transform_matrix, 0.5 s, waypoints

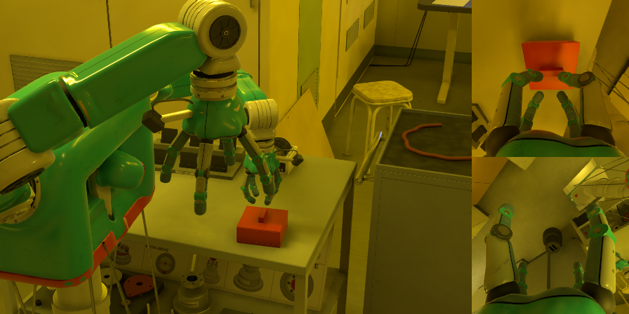R 418 -311 1355, 0 0 -100, -1 100 0, 126, tips 0 -73 123, 72 0 123, 0 72 123, -72 0 123. L 334 328 986, 1 0 -100, 71 -71 1, 36, tips 0 25 123, 24 0 123, 0 -25 123, -25 0 123. Base. Camera 664 -1104 1777, -24 87 -42, 97 26 -1
right matrix: -1.000 -0.008 -0.002 0.418 -0.008 1.000 0.001 -0.311 0.002 0.001 -1.000 1.355; gripper: 0.126; thumb: 0.000 -0.073 0.123; index: 0.072 0.000 0.123; middle: 0.000 0.072 0.123; ring: -0.072 0.000 0.123
left matrix: 0.708 0.706 0.013 0.334 0.706 -0.708 -0.002 0.328 0.008 0.010 -1.000 0.986; gripper: 0.036; thumb: 0.000 0.025 0.123; index: 0.024 0.000 0.123; middle: 0.000 -0.025 0.123; ring: -0.025 0.000 0.123
base: 0.000 0.000 0.000

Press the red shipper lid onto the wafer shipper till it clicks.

left matrix: 0.693 0.721 0.009 0.335 0.721 -0.693 -0.001 0.327 0.006 0.007 -1.000 0.945; gripper: 0.032; thumb: 0.000 0.021 0.123; index: 0.020 0.000 0.123; middle: 0.000 -0.022 0.123; ring: -0.021 0.000 0.123
